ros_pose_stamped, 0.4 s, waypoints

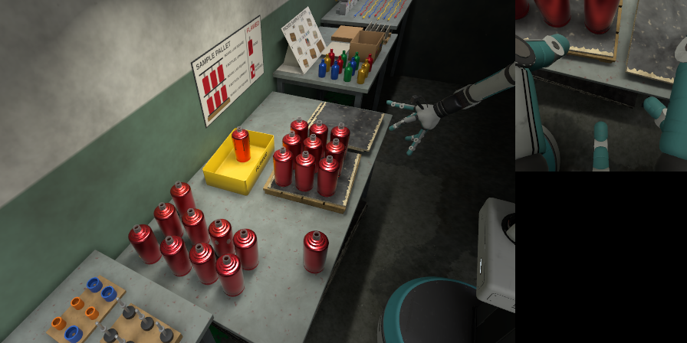R 466 -390 251, 72 6 -70, -42 -76 -50, 104, tips 0 -60 146, 111 -36 131, 35 48 147, -36 48 147, -113 -36 129. Base. Camera 443 770 1040, 38 -62 -69, -88 -46 -8
pose: {position: {x: 0.4659, y: -0.3905, z: 0.2513}, orientation: {x: -0.868, y: 0.309, z: -0.355, w: 0.160}}
gripper: {position: 0.1041}
thumb: {thumb_x: 0.0000, thumb_y: -0.0601, thumb_z: 0.1465}
index: {index_x: 0.1106, index_y: -0.0360, index_z: 0.1312}
middle: {middle_x: 0.0353, middle_y: 0.0485, middle_z: 0.1467}
ring: {ring_x: -0.0356, ring_y: 0.0485, ring_z: 0.1465}
little: {little_x: -0.1128, little_y: -0.0364, little_z: 0.1292}
base: {forward: 0.0000, left: 0.0000, turn_left: 0.000}

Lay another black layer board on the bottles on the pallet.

pose: {position: {x: 0.4780, y: -0.4899, z: 0.1819}, orientation: {x: -0.755, y: 0.474, z: -0.373, w: 0.257}}
gripper: {position: 0.1053}
thumb: {thumb_x: 0.0000, thumb_y: -0.0599, thumb_z: 0.1465}
index: {index_x: 0.1134, index_y: -0.0368, index_z: 0.1283}
middle: {middle_x: 0.0357, middle_y: 0.0486, middle_z: 0.1470}
ring: {ring_x: -0.0360, ring_y: 0.0489, ring_z: 0.1466}
little: {little_x: -0.1129, little_y: -0.0364, little_z: 0.1291}
